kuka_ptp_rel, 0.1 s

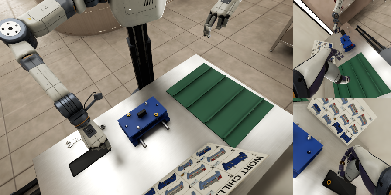R joints 85 58 -113 85 85 -26 7, 616 -338 117, 0 0 -100, 92 40 0, 5, tips 18 32 106, 18 60 108, 7 45 64, -10 42 58, -22 41 52. L joints 106 83 -95 129 113 -63 -25, 388 243 347, 0 0 -100, -37 93 0, 70, tips 15 -5 125, 24 -89 125, 6 -89 125, -10 -40 66, -22 -40 59. Torso joints 841. Base. Camera 898 -171 745, -57 9 -82, 29 95 -10

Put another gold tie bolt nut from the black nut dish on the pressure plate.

R: PTP_REL {A1 -4.67, A2 -0.69, A3 7.19, A4 -1.84, A5 5.38, A6 -4.68, A7 -13.60}
R: GRIP(0.0)
L: PTP_REL {A1 -0.14, A2 0.04, A3 -0.11, A4 0.06, A5 -0.15, A6 0.18, A7 -0.06}
L: GRIP(70.3)
SET_torso({t1 1.3})
